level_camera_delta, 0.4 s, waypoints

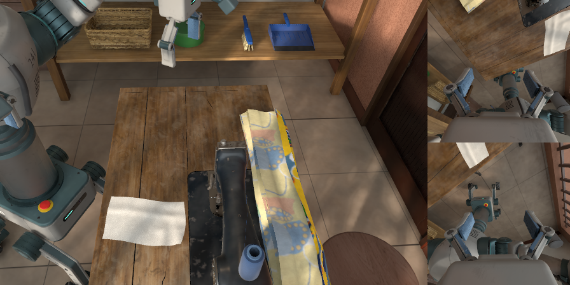R -313 386 315, 0 100 0, -41 0 -91, 96. L -49 397 592, 0 100 0, -41 0 -91, 96. Camera 1401, 3 75 66, 100 -4 0

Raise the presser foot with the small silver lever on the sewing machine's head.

R500500494 L502512476498494490491
